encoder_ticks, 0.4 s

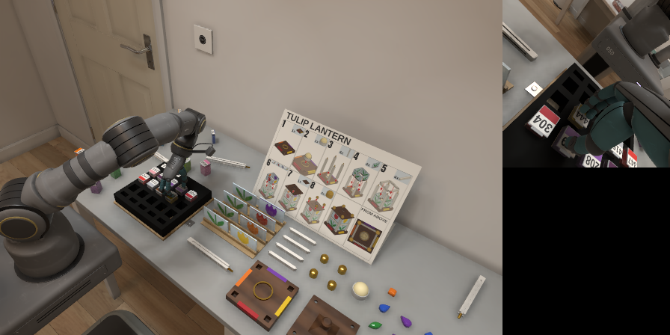R joints 39 57 54 87 -35 92 -154, 426 -27 871, 7 -1 -100, -100 4 -7, 38, tips 13 12 104, 18 63 105, 3 63 105. Torso joints 547. Base. Camera -56 -651 1627, 61 45 -65, 62 -78 5
2491,2702,2660,3042,1649,3090,296,38,13,12,104,18,63,105,3,63,105,547,0,0,2048

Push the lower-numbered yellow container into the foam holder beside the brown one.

2494,2690,2665,3049,1657,3084,305,55,13,8,104,18,77,105,3,76,106,546,0,0,2048
